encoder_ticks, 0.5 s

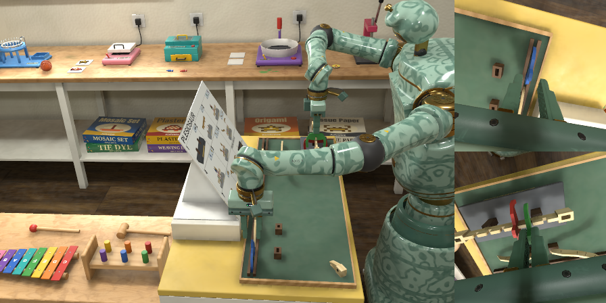R joints 118 14 -97 107 -108 99 -120, 431 -2 141, 0 0 -100, -2 100 0, 5. L joints 104 48 -86 39 124 -112 -63, 615 534 111, 0 0 -100, 100 1 0, 24. Torso joints 214. Base. Camera 516 1536 927, 13 -86 -49, -99 -12 -5
3390,2206,939,3261,816,3174,679,5,3226,2600,1068,2490,3454,773,1334,24,214,0,0,2048

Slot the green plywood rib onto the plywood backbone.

3366,2209,926,3270,796,3151,700,0,3226,2599,1068,2490,3454,773,1334,24,214,0,0,2048
